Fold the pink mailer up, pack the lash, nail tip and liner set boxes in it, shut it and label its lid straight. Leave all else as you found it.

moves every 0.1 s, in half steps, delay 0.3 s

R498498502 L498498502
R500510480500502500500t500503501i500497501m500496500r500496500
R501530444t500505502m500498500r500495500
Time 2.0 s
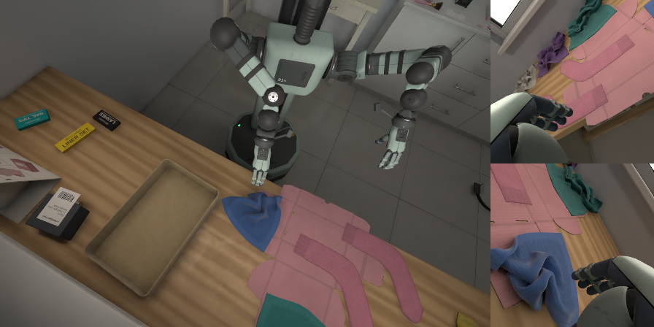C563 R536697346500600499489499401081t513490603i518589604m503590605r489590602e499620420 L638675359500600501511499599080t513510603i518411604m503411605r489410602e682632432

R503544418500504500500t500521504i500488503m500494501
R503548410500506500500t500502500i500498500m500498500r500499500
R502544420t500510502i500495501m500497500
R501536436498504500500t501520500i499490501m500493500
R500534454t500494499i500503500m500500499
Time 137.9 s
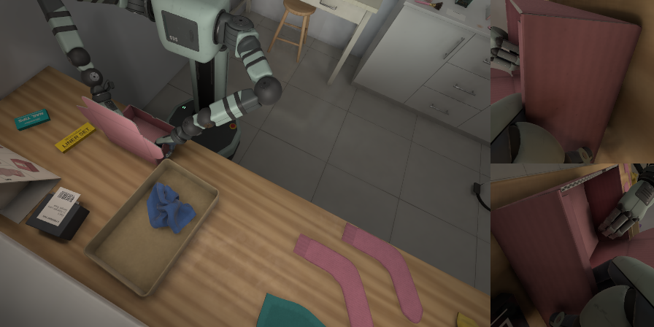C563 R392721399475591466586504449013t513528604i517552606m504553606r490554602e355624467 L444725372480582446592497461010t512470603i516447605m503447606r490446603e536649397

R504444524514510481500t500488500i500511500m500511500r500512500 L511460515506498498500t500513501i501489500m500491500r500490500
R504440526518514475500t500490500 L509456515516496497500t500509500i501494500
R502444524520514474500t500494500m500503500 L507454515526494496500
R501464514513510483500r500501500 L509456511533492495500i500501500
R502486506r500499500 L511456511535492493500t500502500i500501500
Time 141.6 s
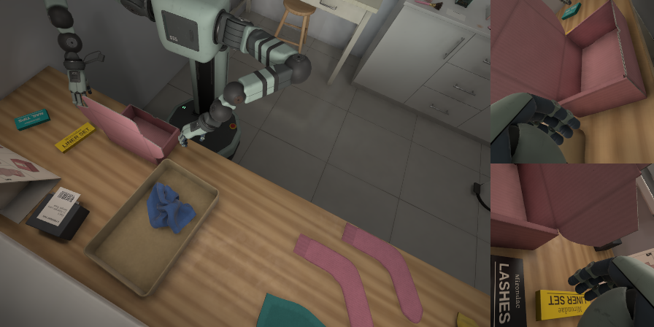C563 R367703418492600496506497400068t512499604i518580605m504580605r490580602e349615499 L474700378500600500599500514044t512489604i518433605m503433605r490432602e558637411

R510500495500528498500
R519498491500526498500
R527500488502530496500
R534504483500534494500
R536512481500534496500
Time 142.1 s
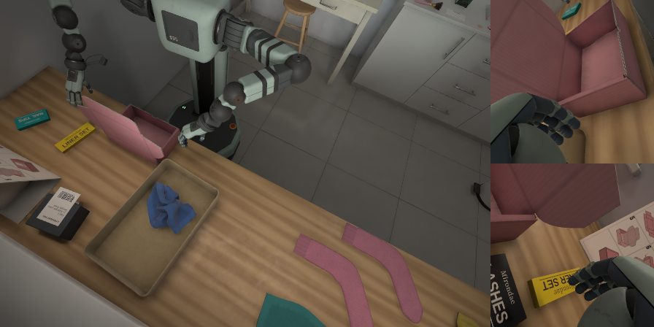C563 R367702418495600499479498402068t512499604i518580605m504580605r490580602e354610491 L474700378500600500599500514044t512489604i518433605m503433605r490432602e558637411

R532522482500530496500
R527540486498526496500
R523554490498522496500
R514542495498514498500e516528449
R506516498
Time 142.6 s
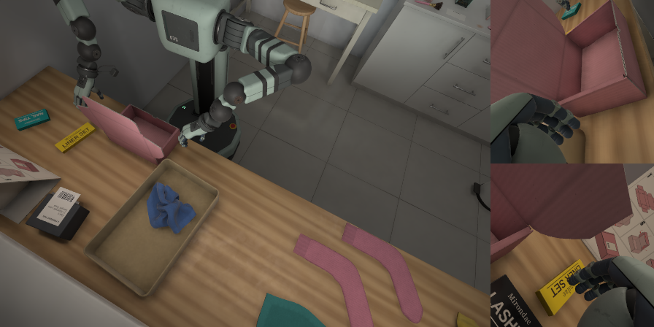C563 R376706412499600501452500412068t512499604i518580605m504580605r490580602e366606470 L474700378500600500599500514044t512489604i518433605m503433605r490432602e558637411

hold
hold
hold
hold
R498500502
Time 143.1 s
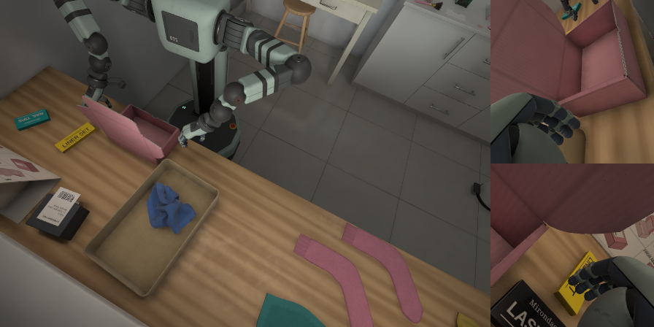C563 R379713411500600500445500417068t512499604i518580605m504580605r490580602e368610464 L474700378500600500599500514044t512489604i518433605m503433605r490432602e558638411

hold
hold
hold
R500528506500498500500
R499556508
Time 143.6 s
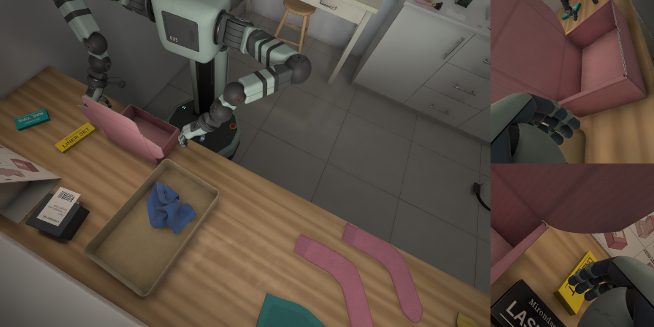C563 R378713411500600500445500416068t512499604i518580605m504580605r490580602e368610464 L474700378500600500599500514044t512489604i518433605m503433605r490432602e558638411

R499560508
R500546504
R502536504
R502530504
R500518502
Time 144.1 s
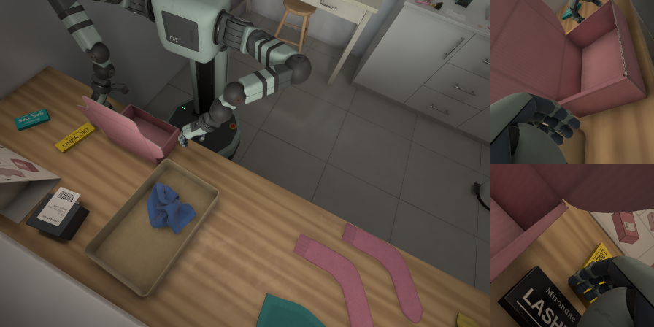C563 R378724412500600500446500416068t512499604i518580605m504580605r490580602e367617458 L474700378500600500599500514044t512489604i518433605m503433605r490432602e558638411

hold
R500504502
Rt500502500i500499500m500498501r500498500
Rt500505500i500495500m500494501r500495500
Rt500508500i500492500m500491501r500491500
Rt500511500i500489500m500490500r500489500
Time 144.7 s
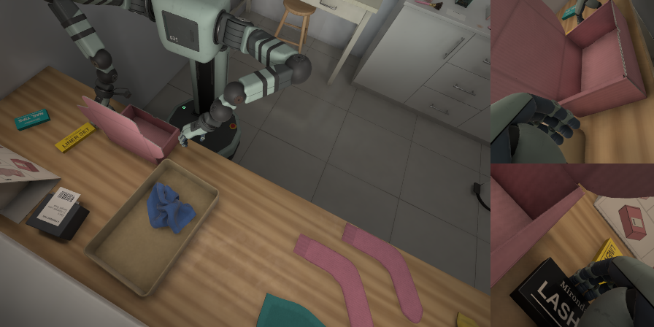C563 R378728412499600499446499416067t512499604i518579605m504578605r490580602e367621456 L474700378500600500599500514044t512489604i518433605m503433605r490432602e558638411

Ri500496500m500496500r500495500
Rt502527496i500486499m500490499r500496500
Rt504541487i499477496m500487498r500494499
Rt504544484i499474495m500486497r500493499
R500502504i499472494m500484497r500492499
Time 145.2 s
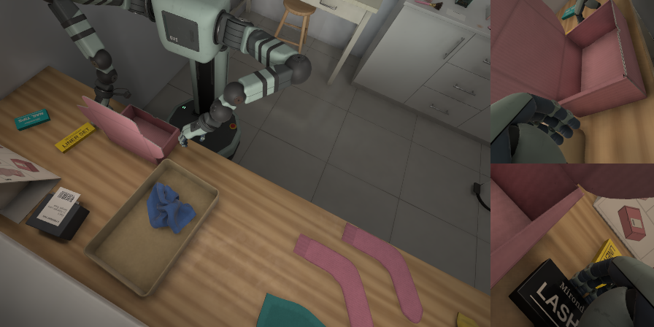C563 R378728412499600499446499416049t513510605i518571605m504572605r490570602e367621456 L474700378500600500599500514044t512489604i518433605m503433605r490432602e558638411

R500488504t502537487i500476495m500486497
R500466504t501529492i500480497m501489498r501495500
R500438502t499522495i501485498m501492499r501497500
R500420502t498515497i501490499m501494499
R500410502t498511499i500492500m500495500r500498500e502442552
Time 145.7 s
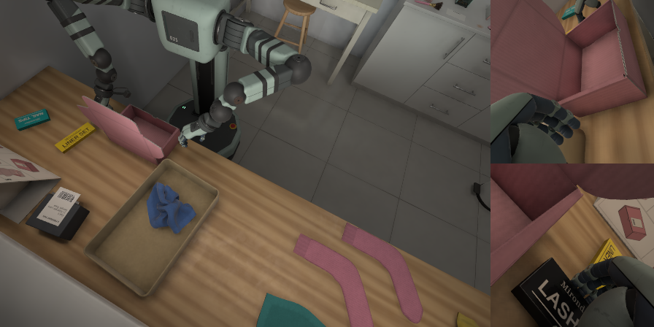C563 R378725412500600500446500416045t514512605i517570605m503569605r489569602e367618458 L474700378500600500599500514044t512489604i518433605m503433605r490432602e558638411

R500412502t498508499i500494500m500496500r500499500e504448554
R500442502t499507499i500496500m500497500e503468536
Rm500498500
Rt500513499i500494500m500497500r500498500
Rt501521497i500490499m500494499r500497500
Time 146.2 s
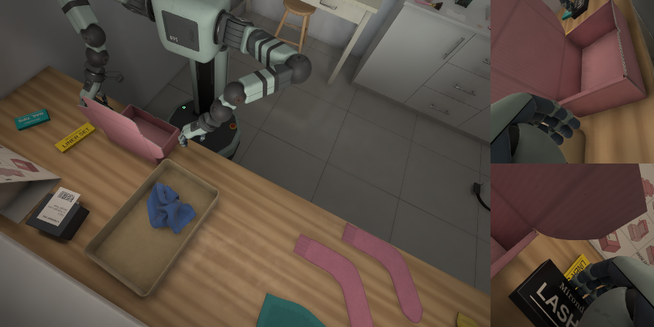C563 R378705412500600500446500416048t512509604i518569606m503569605r490569602e368604470 L474700378500600500599500514044t512489604i518433605m503433605r490432602e558638411

R506498498t502530494i499485498m500491499r500496500
R539496485500496500500i499484497m500491498
R577494470500494500500t502527494
R595494462500494500500t501524495i500486498m500492498
R598496460500494500500t501521497i500489499m500494499
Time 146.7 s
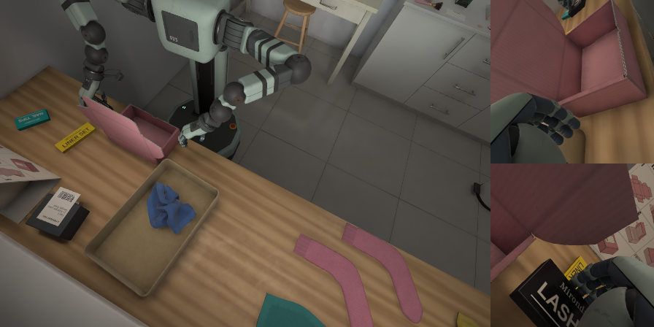C563 R382704411500600500447500415046t512511605i517569606m503569606r489569602e371604468 L474700378500600500599500514044t512489604i518433605m503433605r490432602e558638411

R595494462500494500500t500517497i500491499m500495499r500497500
R595494462500494500500t500514498i500493499m501496499r500498500
R593494463500492500500t500511499i500494500m501497500
R587500465t500510499i500495500e561518465
R562522473498496500500t500515498i500492499m500495499
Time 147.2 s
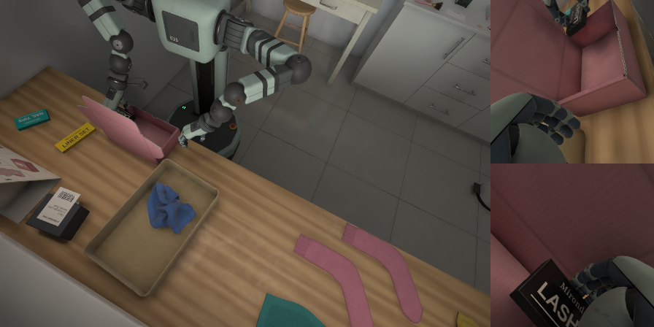C563 R407703400500600500451500413047t512510604i517569605m503569605r489569602e392603454 L474700378500600500599500514044t512489604i518433605m503433605r490432602e558638411

R536550483t501521497i500489499m500494499
R513570491t501524495i500487498m500493498r501497499
R502578496t501524496m500493499
R496574498t501522496i500488499
R496562500t501521497i500489499m500494499r500497500
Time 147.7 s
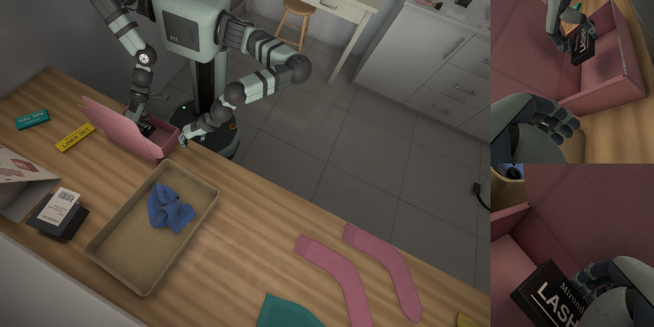C563 R422712393500600500454500411047t512510604i518569605m504569605r489569602e404611444 L474700378500600500599500514044t512489604i518433605m503433605r490432602e558637411

R498544502t501519497i500490499
R500530502t500517497i500491499m500495499
Rt500516498i500492499r500498500
R500506504t500516498m500496500
hold
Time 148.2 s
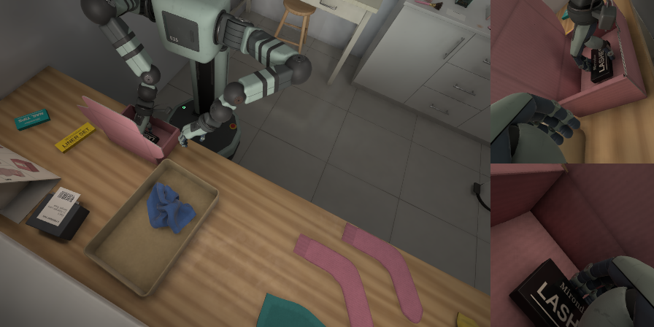C563 R422727392500600499454499411046t512510604i518568605m503568605r490569602e407622437 L474700378500600500599500514044t512489604i518433605m503433605r490432602e558637411

Rt501518498r500498500
Rt500514499i500494500m500496500
Rt500505500i500498500m500499500r500499500
Rt500499500i500501500m500501500r500501500
hold
Rt500499500i500501500m500501500r500501500
Rt500499500i500502500m500502500r500502500
Rt500497500i500504500m500504500r500504500
Rt500493500i500508500m500509500r500507500
Rt500489500i500512500m500512500r500508500
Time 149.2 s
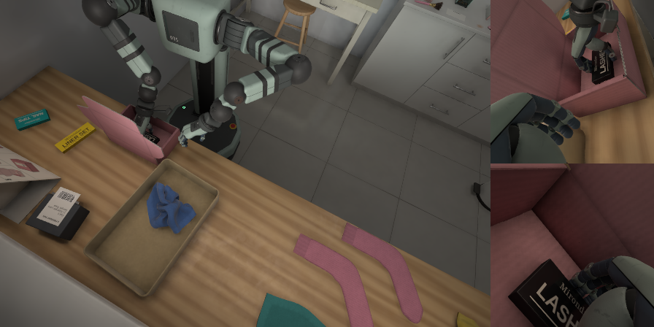C563 R422727392500600499454499411050t512507604i518569605m503570605r489570602e407622437 L474700378500600500599500514044t512489604i518433605m503433605r490432602e558638411

Rt501488500i500512500m500512501
Rt501490499i500509499m500509500
Rt500496499i500501500m500508501
Rt500501500m500502501
Rt500513502i500492502m500497501
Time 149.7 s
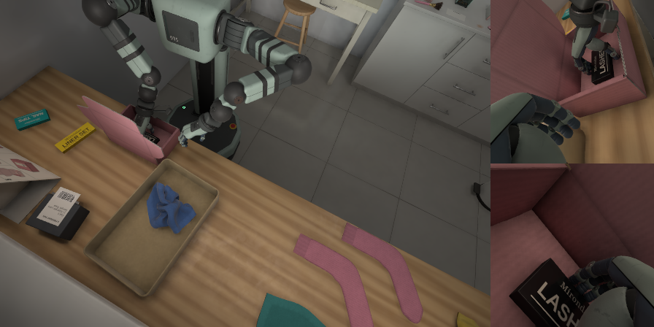C563 R422727392499600499454499411072t513497604i518583605m503578605r489579602e407623437 L474700378500600500599500514044t512489604i518433605m503433605r490432602e558637411

R498502502t501523501i500486501m500494500
R498486504t501526500i500485501m500493500
R498464504
R498440502t500511498i500493499m500492500r500491500
R500422504t500500499i500497499m500495500r500489500
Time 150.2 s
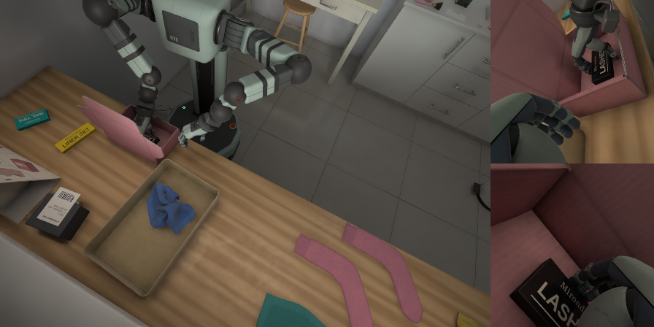C563 R422726392500600500455499411050t513511606i518572606m503574605r489579602e407622438 L474700378500600500599500514044t512489604i518433605m503433605r490432602e557638410

R500412504t499491499i500502499m500498500r500490500
R500416502
R498448502r500500499
R498482502t500495500i500505500m500505500r500509500
Rt500497500i500502500r500509500
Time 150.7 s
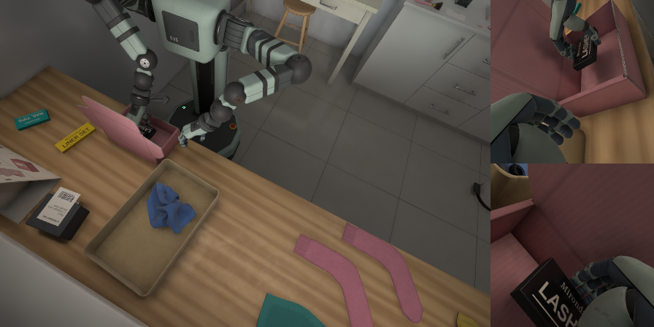C563 R422707392500600499455499411054t513506605i518573605m503571605r489569602e404607447 L474700378500600500599500514044t512489604i518433605m503433605r490432602e558637411

Rt500496500i500503500m500507500r500509500
R494498505500498500500t500499500i500501500m500503500r500503500
R458496521500488500500t500496500i500504500m500505500r500504500
R421496538500478500500t500493500i500507500m500507500r500507500e403490536
R402496548500474498500
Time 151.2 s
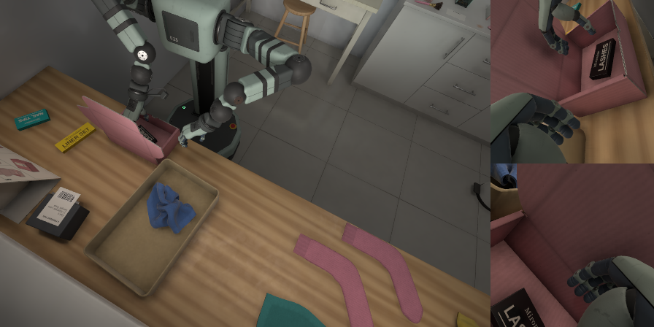C563 R421705392500600500455500411064t512501605i518577605m503577605r489578602e403606448 L474700378500600500599500514044t512489604i518433605m503433605r490432602e558638411

R398494550500474498500
R402494548500474500500
R406494549500472500500
R404494548500472500500
R402494548500472500500
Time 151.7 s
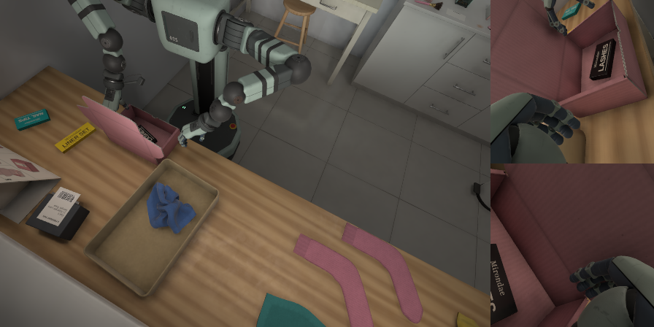C563 R397704403500600500476500403078t512494605i518585605m503584605r489585602e374604464 L474700378500600500599500514044t512489604i518433605m503433605r490432602e558638411

R402494546500474500500
R402496544500474500500e433550611
R401496534500472500500
R400498524500472502500
R399498508500472502500
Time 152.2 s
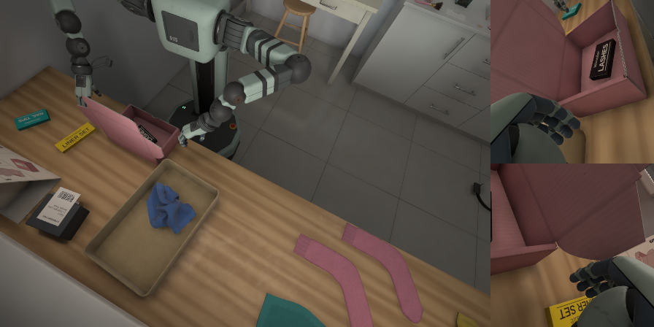C563 R371703416500600500500500400078t512494605i518584605m503584605r489585602e350614494 L474700378500600500599500514044t512489604i518433605m503433605r490432602e558638411

R398498496500472500500
R395498487500474500500
R395498483500474502500
R397498480500472502500
R397498480500474500500
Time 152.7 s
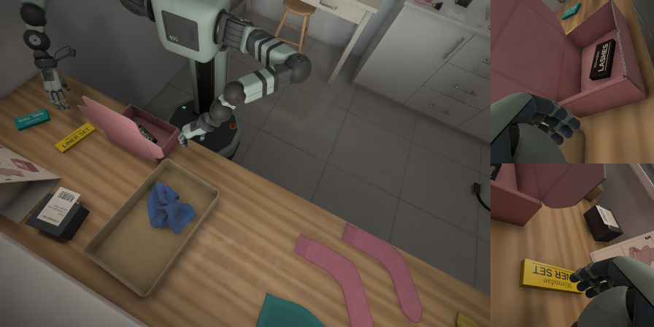C563 R343702417501600500526500403078t512494605i518584605m503584605r489585602e345621502 L474700378500600500599500514044t512489604i518433605m503433605r490432602e558638411

R401504480500476500500
R407512482500476500500
R427538486498480502500
R448564492498488502500
R472550498500494500500
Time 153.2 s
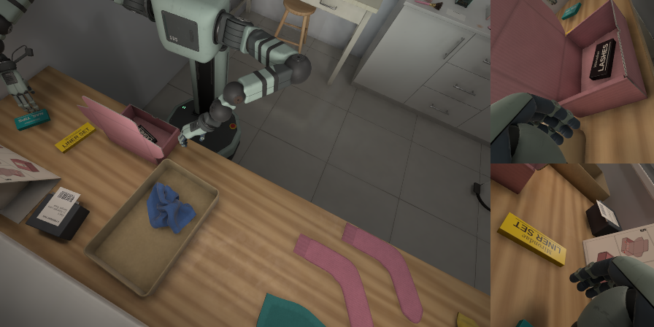C563 R316704411501600501548500412078t512494605i518584605m503584605r489585602e345631484 L474700378500600500599500514044t512489604i518433605m503433605r490432602e558637411

hold
R502498502
hold
hold
hold
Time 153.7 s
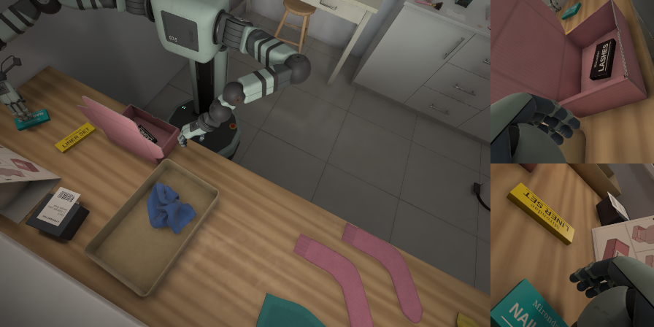C563 R309713410501600500554500416078t512494605i518584605m503584605r489585602e344644477 L474700378500600500599500514044t512489604i518433605m503433605r490432602e558637411

hold
R504498502
hold
R504498502
hold
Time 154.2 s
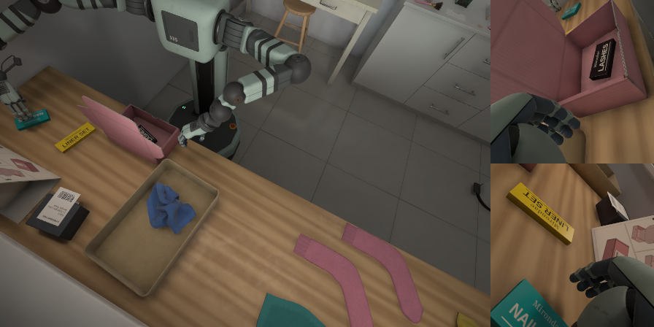C563 R309713410500600500554500416078t512494605i518584605m503584605r489585602e344644477 L474700378500600500599500514044t512489604i518433605m503433605r490432602e558637411

hold
R502526506
R499554508
R499560508
R500548504
R502536502
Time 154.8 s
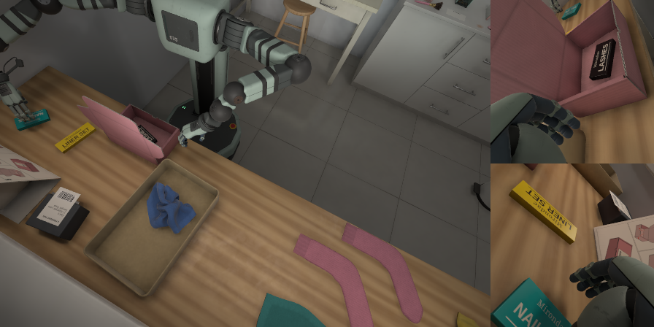C563 R309719411500600500554500416078t512494605i518584605m503584605r489585602e344648476 L474700378500600500599500514044t512489604i518433605m503433605r490432602e558637411

R504530502
R504516502
hold
Rm500501501
R502502502t500501500i500498500m500497501r500498500
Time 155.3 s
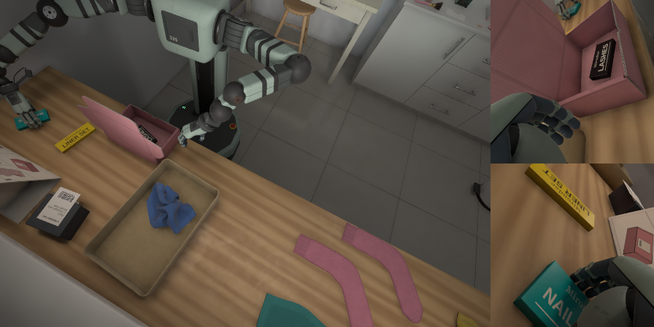C563 R309728411500600500554500416078t512494605i518584605m503584605r489585602e345656475 L474700378500600500599500514044t512489604i518433605m503433605r490432602e558637411

Rt500504500i500494500m500494501r500495500
Rt500508500i500491500m500490500r500492500
Rt500510500i500490500m500488500r500490500
Rt500511500i500495500m500488500r500490500
Rt500504500i500495500m500495501r500495500
Rt500504500i500496500m500496501r500496500
Rt501500500i499500500m500500501r500497500
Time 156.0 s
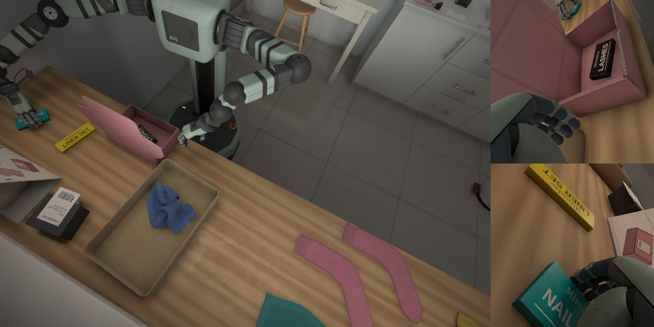C563 R309728411500600499554499416062t512501605i518574605m503576605r489576602e345656474 L474700378500600500599500514044t512489604i518433605m503433605r490432602e558637411

Rt501518499i499492500m500495500r500495500
Rt502536494i499482498m500490499
R500500506t504547486i500474495m500486497r501493499
R502486504r501492499
R502466502t503541487i500474495m501485497r501493499
